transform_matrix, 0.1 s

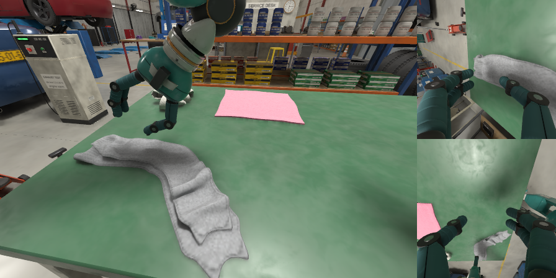R 403 -256 999, -2 20 -98, -100 -5 0, 69, tips 0 -44 145, 12 43 147, -12 43 147. L 458 198 900, -3 67 -74, -1 -74 -67, 45, tips 0 32 145, 12 -31 146, -12 -30 146. Base. Head 9 34. Camera 195 13 1048, 82 12 -57, 15 -99 0
right matrix: 0.051 -0.999 -0.015 0.403 -0.978 -0.053 0.202 -0.256 -0.202 0.004 -0.979 0.999; gripper: 0.069; thumb: 0.000 -0.044 0.145; index: 0.012 0.043 0.147; middle: -0.012 0.043 0.147
left matrix: 1.000 -0.010 -0.025 0.458 0.009 -0.744 0.668 0.198 -0.025 -0.668 -0.744 0.900; gripper: 0.045; thumb: 0.000 0.032 0.145; index: 0.012 -0.031 0.146; middle: -0.012 -0.030 0.146
base: 0.000 0.000 0.000
head: 0.150 0.601

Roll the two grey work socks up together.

right gripper: 0.070
left matrix: 1.000 -0.005 -0.019 0.458 0.007 -0.815 0.580 0.200 -0.018 -0.580 -0.815 0.906; middle: -0.012 -0.031 0.146
head: 0.147 0.603
